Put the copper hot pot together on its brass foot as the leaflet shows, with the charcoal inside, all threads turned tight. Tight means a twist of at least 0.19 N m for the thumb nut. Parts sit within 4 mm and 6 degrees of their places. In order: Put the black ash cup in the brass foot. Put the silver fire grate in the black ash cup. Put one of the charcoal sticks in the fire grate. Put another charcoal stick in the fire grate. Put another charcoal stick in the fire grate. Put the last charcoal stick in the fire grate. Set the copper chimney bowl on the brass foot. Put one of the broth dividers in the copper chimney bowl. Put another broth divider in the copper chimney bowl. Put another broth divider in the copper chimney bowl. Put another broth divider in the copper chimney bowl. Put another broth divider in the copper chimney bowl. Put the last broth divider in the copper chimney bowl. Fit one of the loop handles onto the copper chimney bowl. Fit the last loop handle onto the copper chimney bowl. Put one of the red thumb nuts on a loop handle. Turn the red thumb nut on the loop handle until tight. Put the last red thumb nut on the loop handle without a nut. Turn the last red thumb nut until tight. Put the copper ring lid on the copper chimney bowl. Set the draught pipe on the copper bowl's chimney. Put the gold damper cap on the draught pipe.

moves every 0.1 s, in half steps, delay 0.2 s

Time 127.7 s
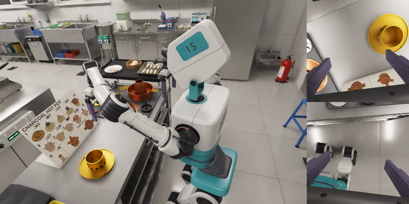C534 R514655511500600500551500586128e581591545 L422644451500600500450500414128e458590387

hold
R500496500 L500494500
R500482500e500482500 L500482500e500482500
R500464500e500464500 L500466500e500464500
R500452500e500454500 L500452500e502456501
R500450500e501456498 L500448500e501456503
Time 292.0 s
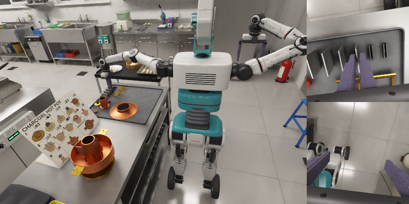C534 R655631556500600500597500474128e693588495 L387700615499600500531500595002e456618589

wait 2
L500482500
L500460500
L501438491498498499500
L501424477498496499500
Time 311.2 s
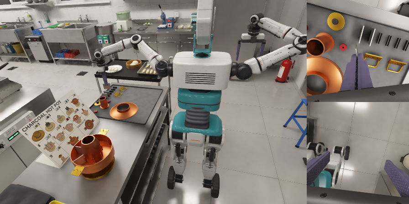C534 R655631558500600500597500475128e692588498 L390672583499600501486499599002e463592590

L526436397498444499500
L526436397498444499500
L527440395498442499500
L529448392498440499500
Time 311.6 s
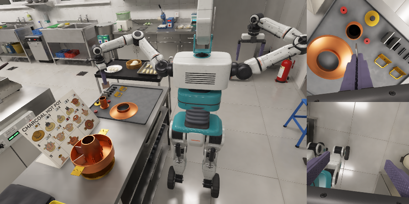C534 R655631558500600500597500475128e692588498 L396658561499600501446499584002e466585588

L529456389498440499500
L529470385499436497500
L529484385499434497500
L526494394498440499500
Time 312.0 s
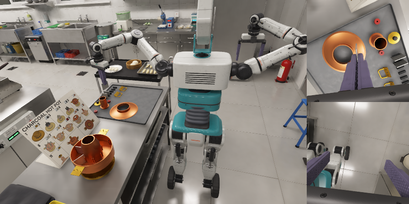C534 R655631558500600500597500475128e692588498 L403647537499600501414499551002e464582583

L523498409497450498500
L519500433498464499500
L512500457497476501500
L505500479497488501500
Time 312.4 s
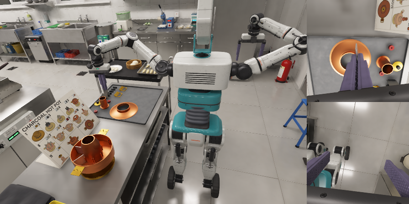C534 R655631558500600500597500475128e692588498 L408645516500600501401500511002e455584576

hold
hold
hold
B499500501
B493500505
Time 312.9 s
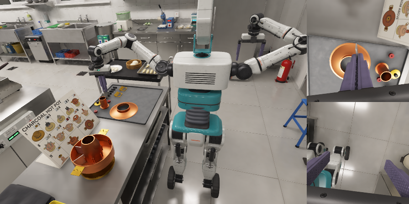C534 R655631558500600500597500475128e692588498 L409645512500600500400500503002e452585574

B482500512
B469499521
L500502493 B457499530
R498498496 B448498536
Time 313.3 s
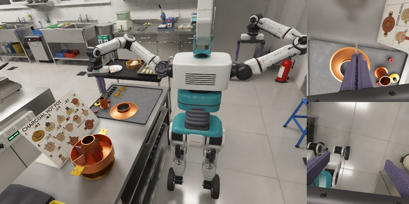C534 R653631556500600500597500477128e692588497 L408645504499600499400499501002e451585569

B442498540
R500500500 L499500497 B438498543
B437498544
B439497543
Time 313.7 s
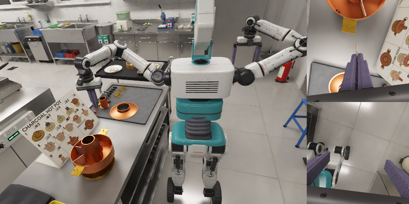C534 R641631543500600500599500488128e688587489 L405646463500600500401500490002e440585536

B444497539
B451498534
B460499528
B472500520
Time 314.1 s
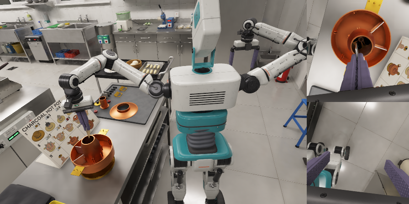C534 R631631527500600500600500501128e683587479 L406646418500600500403500478002e432585493

L499498504 B485500511
R502502504 L500498507
hold
hold
